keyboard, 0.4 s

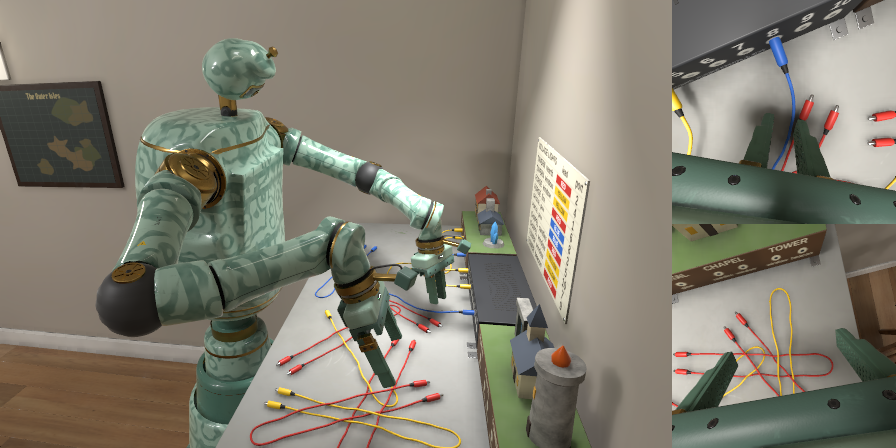R 68 469 609, 37 93 -8, -21 0 -98, 110. L 226 580 973, 13 98 -14, -72 0 -69, 24. Base. Camera 641, -2 36 93, 100 5 0

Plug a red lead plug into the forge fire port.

L> a15 f4 s18 i2 e7 j2
